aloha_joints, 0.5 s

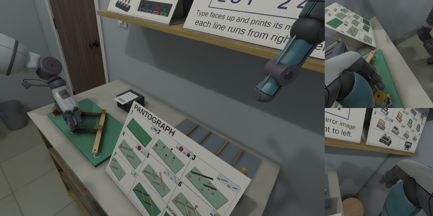R joints 149 38 -81 117 -92 115 -78, 590 -98 522, 0 -1 -100, 87 -50 0, 119, tips 21 -14 152, 30 130 154, 6 130 155. L joints 77 113 -80 113 137 -54 -94, 356 580 68, -2 1 -100, -33 94 1, 26, tips 22 -35 153, 33 -81 155, 9 -82 155. Torso joints 433. Base. Camera 334 -136 609, 48 66 -58, 83 -56 6
[1.351, 1.964, -1.395, 1.978, 2.383, -0.948, -1.634, 0.22, 0.022, -0.035, 0.153, 0.033, -0.081, 0.155, 0.009, -0.082, 0.155, 2.595, 0.665, -1.410, 2.034, -1.599, 2.013, -1.363, 1.00, 0.021, -0.014, 0.152, 0.030, 0.130, 0.154, 0.006, 0.130, 0.155, 0.433, 0.000, 0.000, 0.000]

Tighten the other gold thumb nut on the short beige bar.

[1.283, 2.099, -1.456, 2.128, 2.426, -0.467, -1.239, 0.23, 0.021, -0.034, 0.153, 0.033, -0.082, 0.155, 0.009, -0.083, 0.155, 2.596, 0.662, -1.411, 2.033, -1.600, 2.014, -1.362, 1.00, 0.021, -0.014, 0.152, 0.030, 0.130, 0.154, 0.006, 0.130, 0.155, 0.433, 0.000, 0.000, 0.000]
